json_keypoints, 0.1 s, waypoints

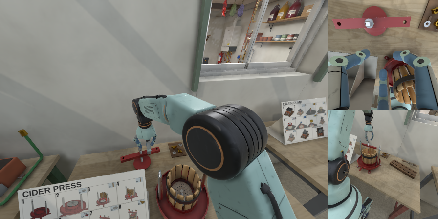R 501 204 213, 0 0 -100, -38 -92 0, 51, tips 0 -39 147, 27 15 147, -26 15 147. Base. Camera 65 194 693, 85 -16 -50, -18 -98 0
{"arm": {"points": [500.8, 203.6, 333.3, 514.8, 236.4, 213.4, 487.8, 170.9, 213.2], "thumb": [0.0, -39.1, 147.0], "index": [26.7, 15.5, 146.7], "middle": [-26.4, 15.1, 146.8]}, "base": [0.0, 0.0, 0.000]}

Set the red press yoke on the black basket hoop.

{"arm": {"points": [522.7, 221.9, 324.3, 536.6, 251.4, 204.4, 511.5, 192.2, 204.2], "thumb": [0.0, -36.1, 146.0], "index": [24.8, 14.1, 146.8], "middle": [-24.4, 14.1, 145.8]}, "base": [-0.1, 0.7, 0.000]}
